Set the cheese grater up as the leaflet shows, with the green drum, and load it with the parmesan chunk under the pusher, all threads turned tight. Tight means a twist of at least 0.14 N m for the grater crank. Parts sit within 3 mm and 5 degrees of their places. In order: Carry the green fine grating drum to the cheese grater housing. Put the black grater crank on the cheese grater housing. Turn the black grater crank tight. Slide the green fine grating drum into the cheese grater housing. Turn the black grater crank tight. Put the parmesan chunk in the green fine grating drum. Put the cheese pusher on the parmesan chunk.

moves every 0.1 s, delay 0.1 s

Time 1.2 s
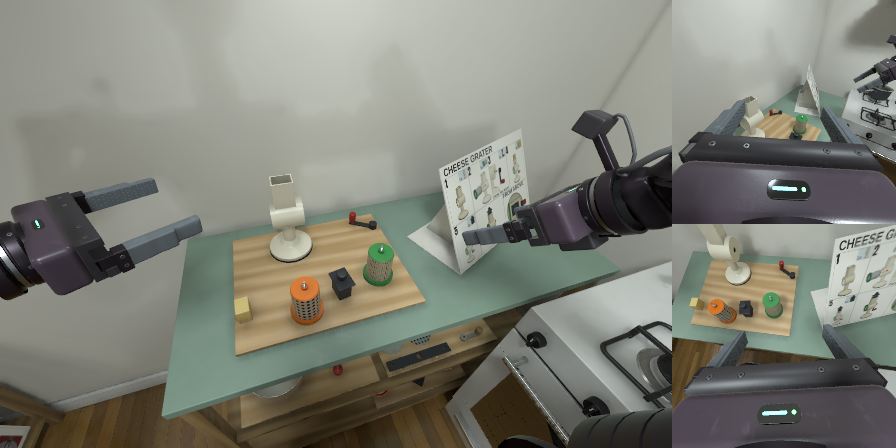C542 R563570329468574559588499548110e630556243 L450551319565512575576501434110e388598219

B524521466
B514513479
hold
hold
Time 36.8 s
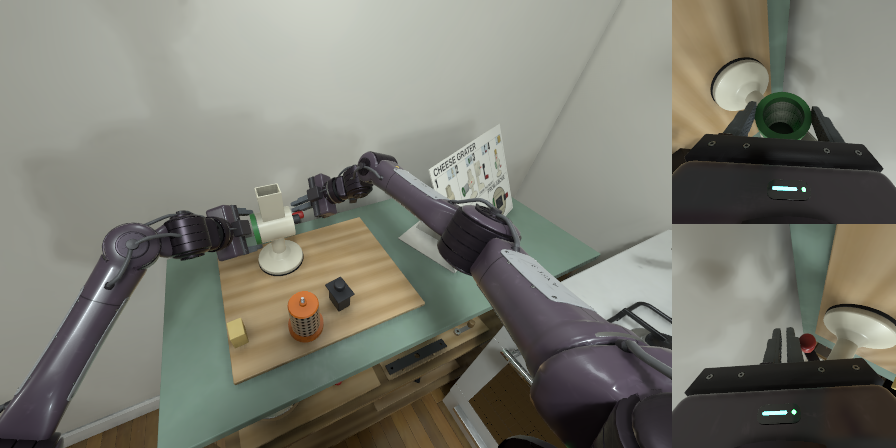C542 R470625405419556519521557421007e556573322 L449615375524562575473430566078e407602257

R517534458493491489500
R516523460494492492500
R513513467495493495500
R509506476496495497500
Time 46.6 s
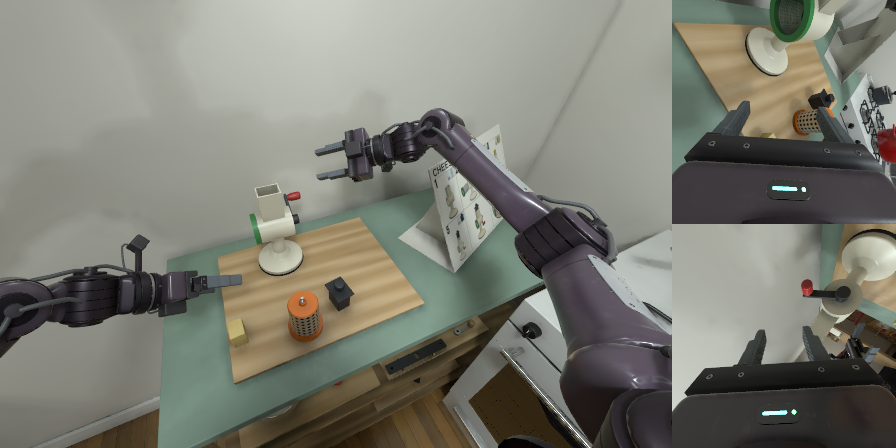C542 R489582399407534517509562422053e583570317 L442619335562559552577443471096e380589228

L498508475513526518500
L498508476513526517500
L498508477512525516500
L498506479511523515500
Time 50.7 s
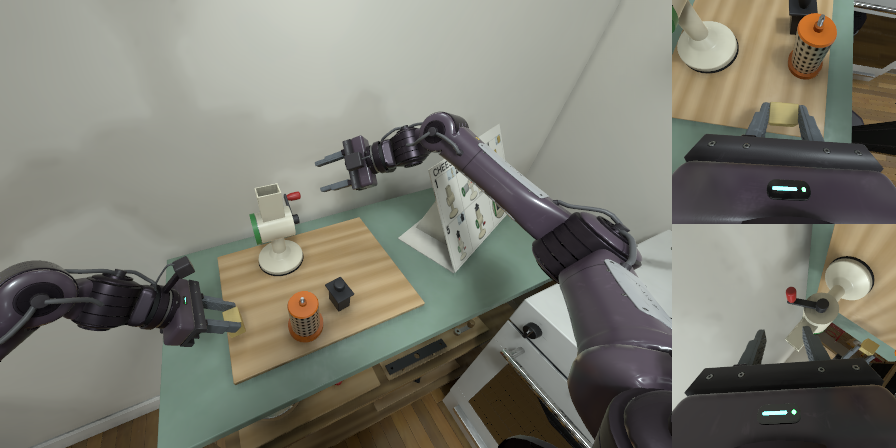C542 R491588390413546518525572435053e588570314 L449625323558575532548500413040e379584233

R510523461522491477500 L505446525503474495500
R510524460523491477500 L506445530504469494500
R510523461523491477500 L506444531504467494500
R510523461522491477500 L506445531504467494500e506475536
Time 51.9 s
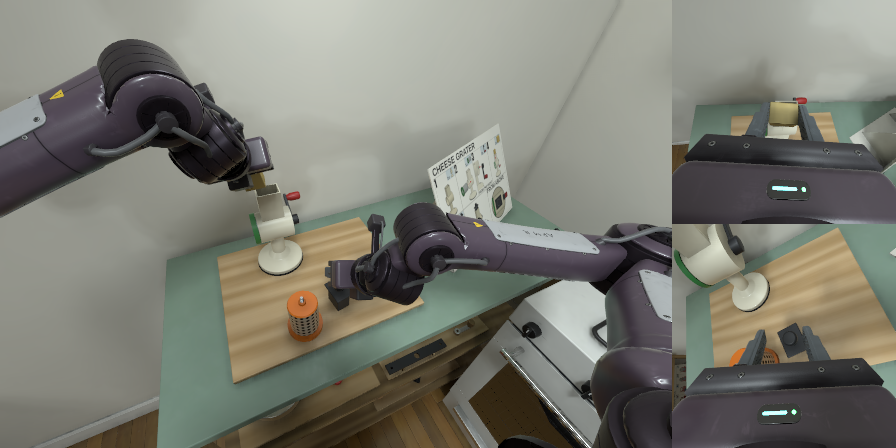C542 R504617342469571563595520523053e600568307 L458567371487559579596486526040e402537275

R500507481510496489500e466479526 L504509520502491498500
R497505485507497493500e464462526 L500512508501496499500
R500503491505499495500e466455520 L499512500
R504501496503500496500e479468511 L500507497
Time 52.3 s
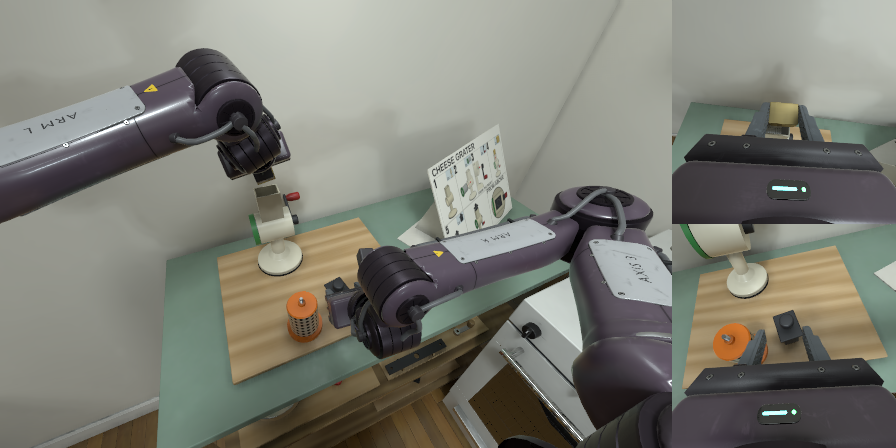C542 R504621334474565572595503532053e586560316 L460571379478558579591484537040e415531280

hold
L502500498
hold
hold
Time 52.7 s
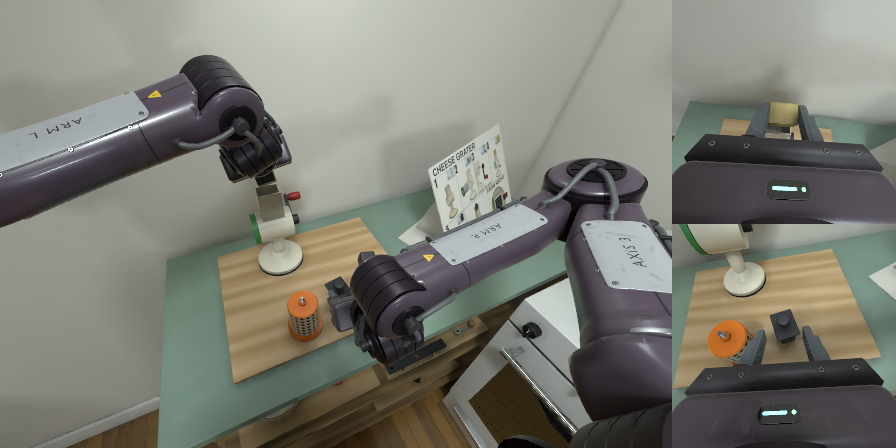C542 R506621334476564573595500531053e581551319 L460572379479558579591483537040e415532281

hold
R498499498
hold
hold
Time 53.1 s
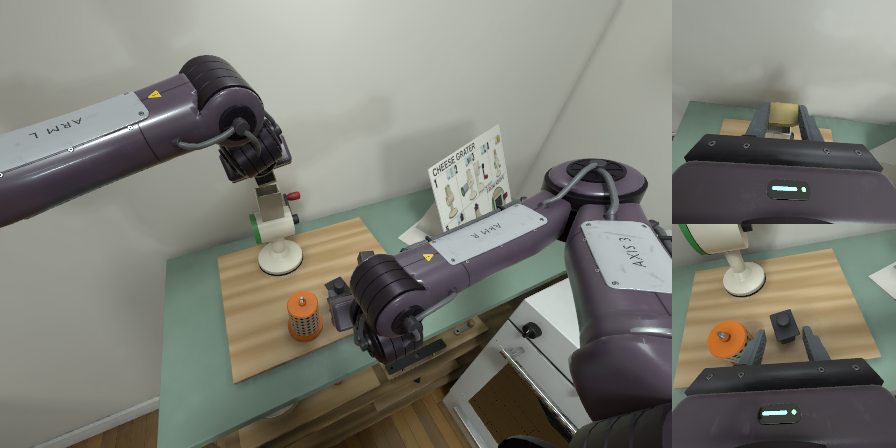C542 R506621334476564573595500531053e581551319 L460572379479558578591483537040e415532281

L499499498
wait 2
L499499498
hold
R497502501e502499499 L499501498
R494509510500501500500e506500497 L500505499500500499500
R492515516e510503495 L500508500
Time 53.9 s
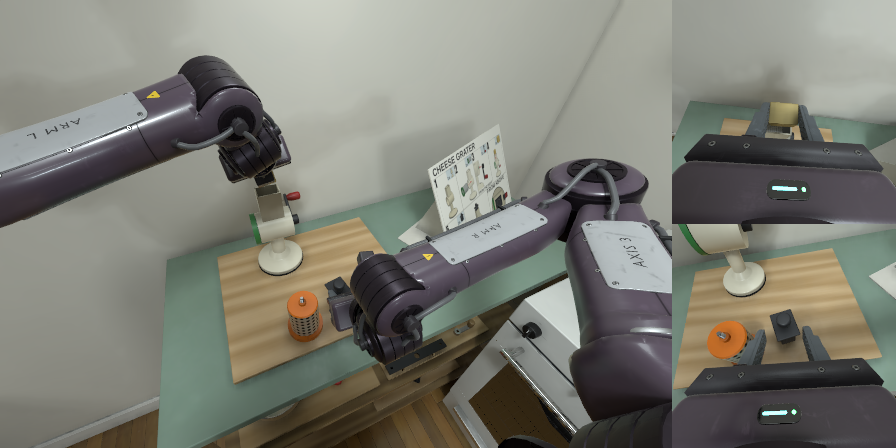C542 R505621335476564573595500531053e581551319 L460572379479558578591483537040e415532281

R493516517e512503495 L499509500
R494513515 L499508498501501500500
R495508510 L499505496
R497504504 L498502495500500500500
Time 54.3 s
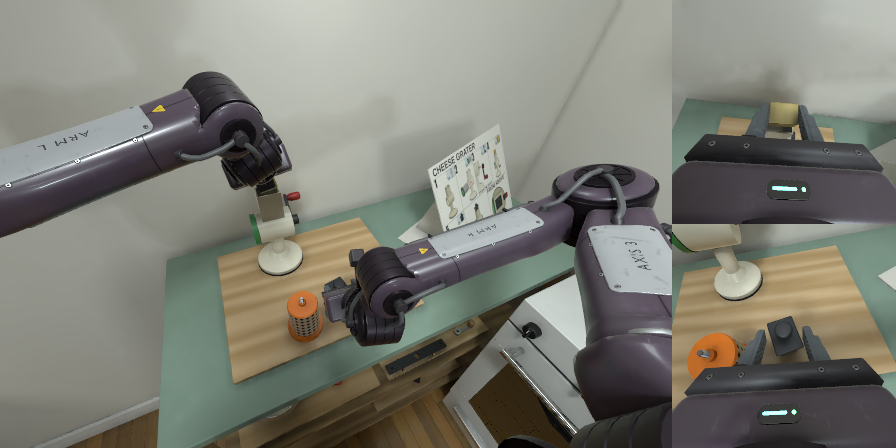C542 R503628343477564573595500530053e585552317 L460577379480558579592483536040e414534280

R498501500 L497502493499500500500
L498502494497500501500
L499502498493500502500
L501503502490501502500
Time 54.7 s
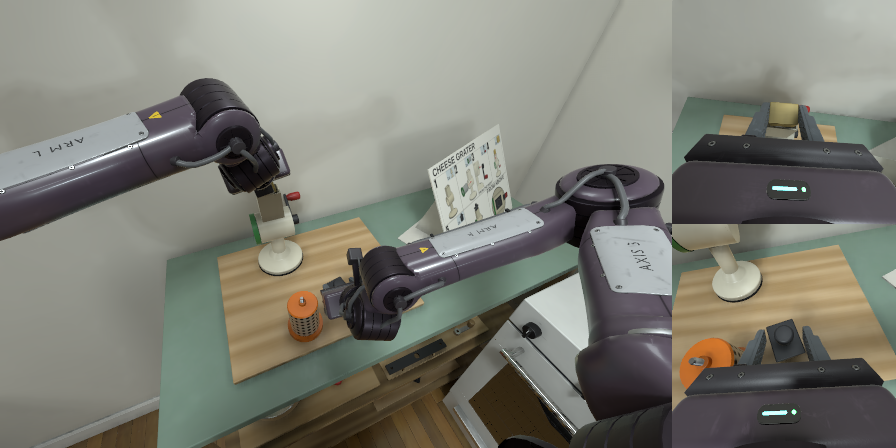C542 R502630345477564573595500530053e586552317 L459578378480560578592484537040e413535281

L501504502488501503500e521489505
L501505502489501503500e523485504
L501505501490501502500e523487504
R499499498 L500506501492500502500e521493504
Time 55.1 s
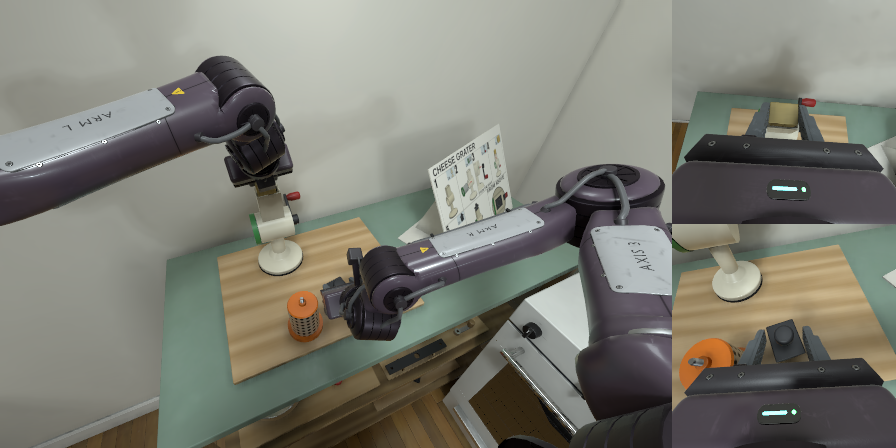C542 R502630344477564573595500531053e586552317 L460580379478571567593494537040e421530282

L500506501496500501500e515496503
L499507500498500501500e509499502
L499506499e504500501
L499505498e502500500
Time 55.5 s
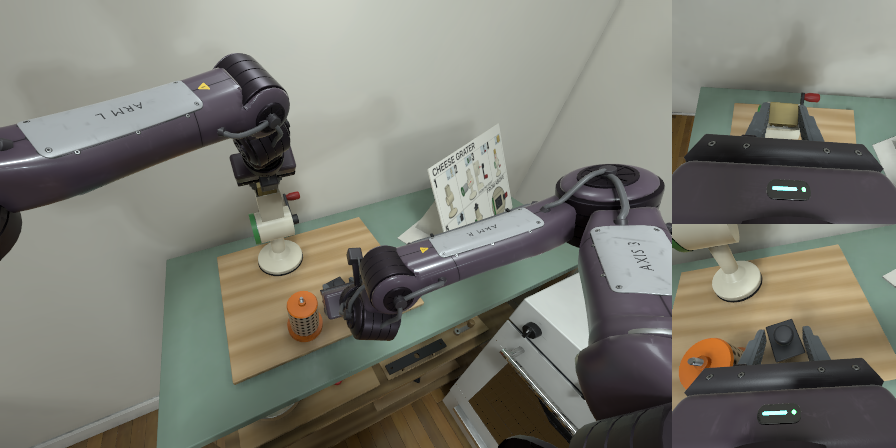C542 R502630344477564573595500531053e586552317 L460583380476576561593499537040e427528283

hold
hold
L500499498
hold
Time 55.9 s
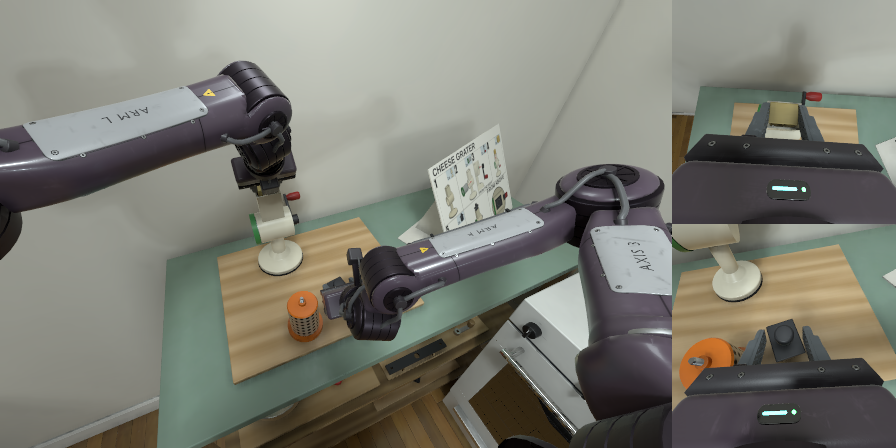C542 R502630344477564573595500531053e586552317 L460585380476576561593499537040e428527283

hold
hold
R498499498
hold
hold
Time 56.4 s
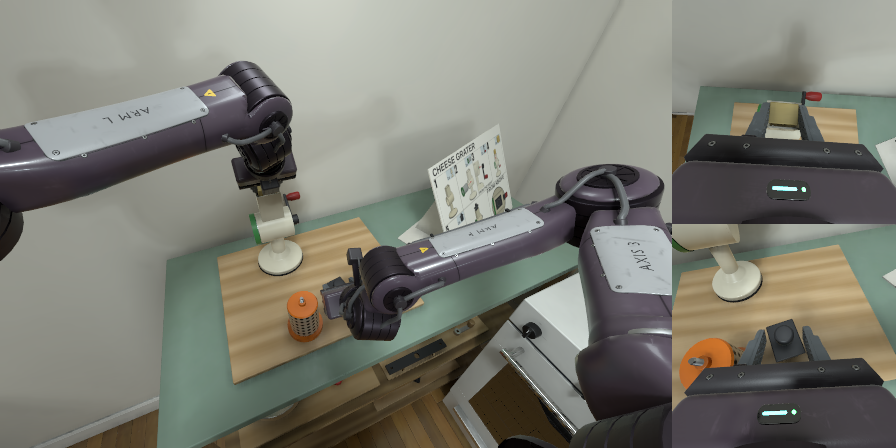C542 R502630344477564573595500531053e586552317 L460585380476576561593499537040e428527283

hold
R499498498500500500460 L499499498500500500516
R499498498500500500460
R499499499500500500460
hold
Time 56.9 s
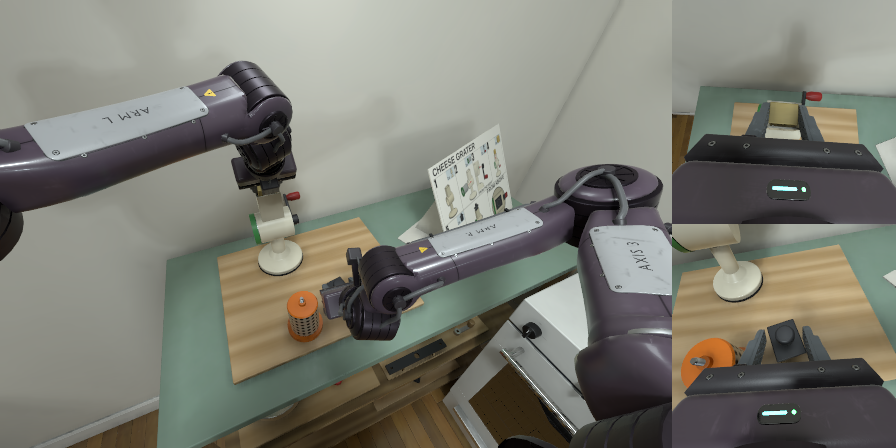C542 R502630344476564573595500531053e585552317 L460585380476576561593499537040e428527283

R499499498500500500460
R499499498500500500463
hold
hold
R499493498 L500495497
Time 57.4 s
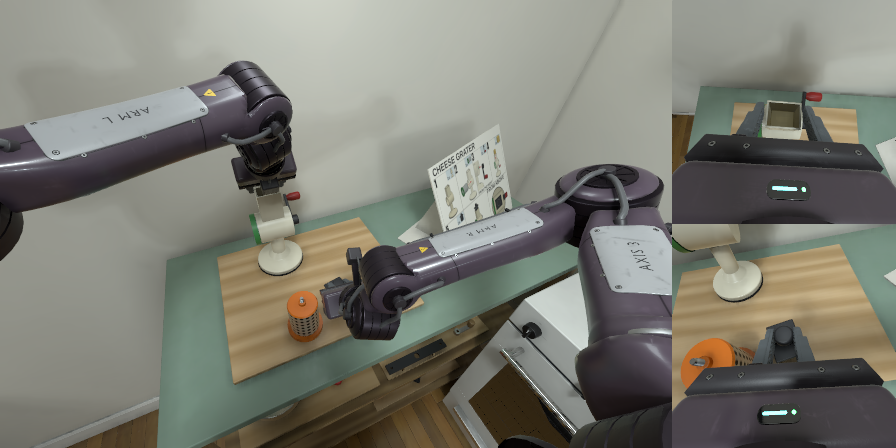C542 R502630344476564573595500531026e586552317 L460585380476576561593499537056e428527283

R499482498 L501487494
R498469499501499499500 L501479486501502499500e493487493
R495458501501495498500 L500477475502507500500e478479483
R490452504502490497500 L496483466503514500500e461483476
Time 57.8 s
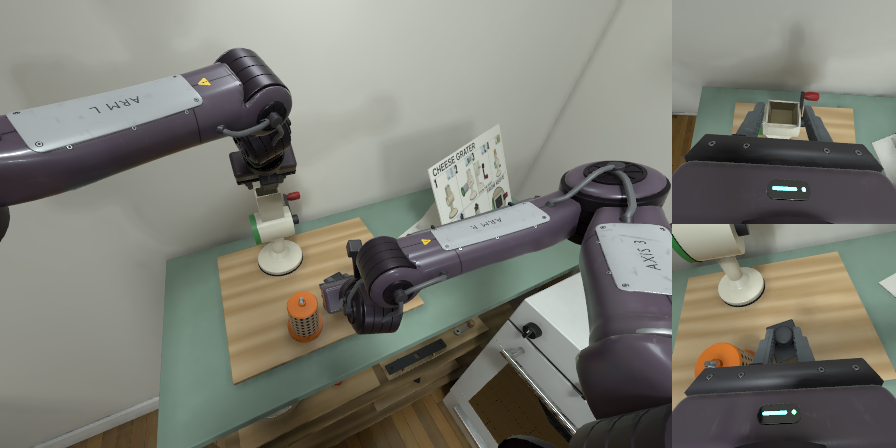C542 R501623344476564573595500532026e585550317 L461580378477576561593499536056e426524281

R484449507503482496500 L492495458504521500500
R478448510504475495500 L490503454505525500500
R475446513505471494500 L490507452505527500500e434522458
R475445514505469494500 L492507452505526500500
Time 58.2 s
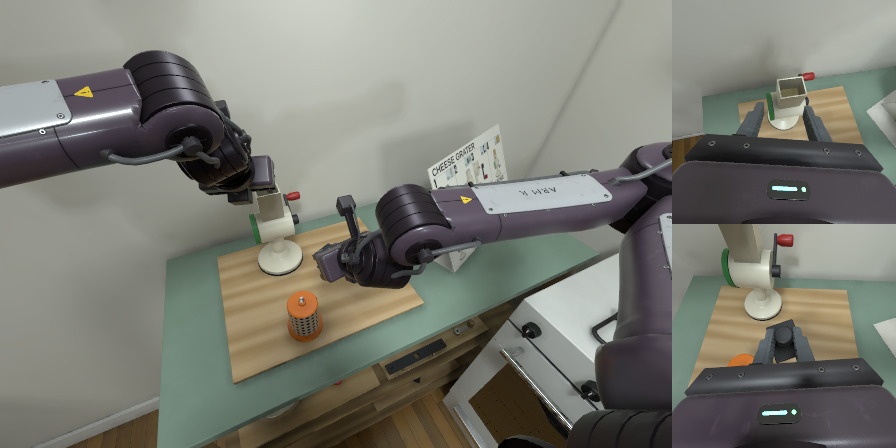C542 R495601348462564567584493554026e595543311 L458577362496571570600498508056e403521268

R475446514505469494500 L492506457504523500500
R475447515506469494500e496486499 L494505464503520500500
R474449516506468493500e485482506 L496503473503515500500
R471455519505469493500e474482513 L498502481502510499500
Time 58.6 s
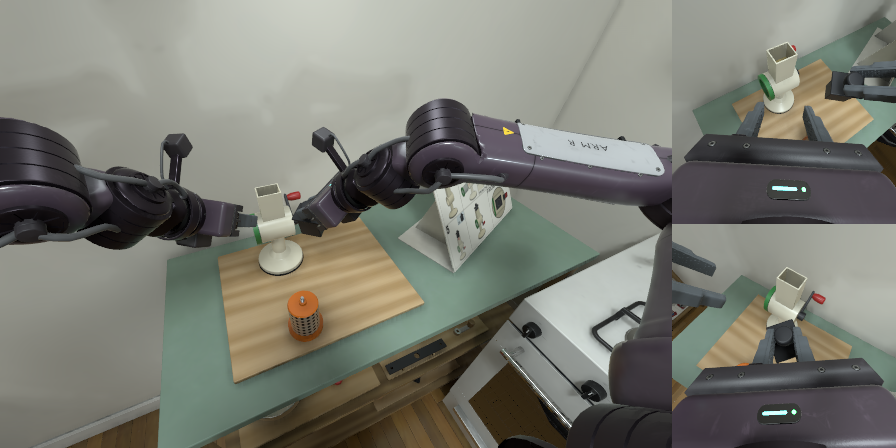C542 R485578355441564549549480585026e599537307 L455580343520567572596499474056e382531248

R465464524505470494500e462480518 L498502488501507500500
R462474527505472494500 L498501492501505500500
R461484528504476495500 L499500496
R466495525503482496500
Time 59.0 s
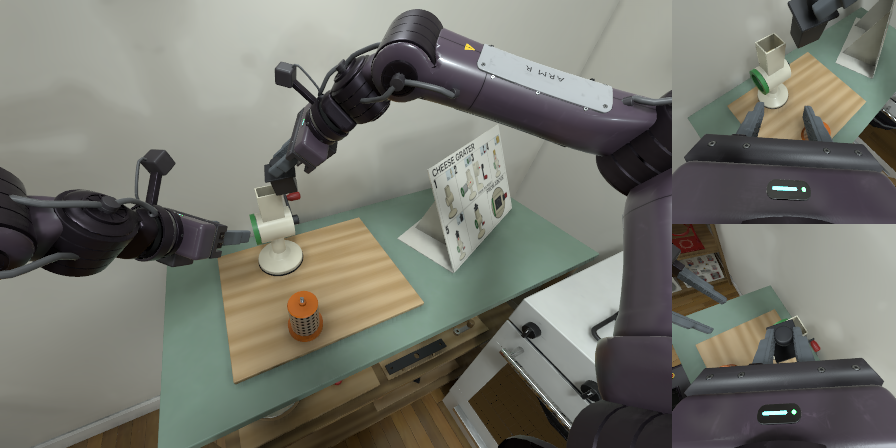C542 R470562366431568524504471596026e583529314 L454581337529565571593500463056e377535240

R477505517503488498500
R489509509502494499500
R498510503501498500500
R502508500
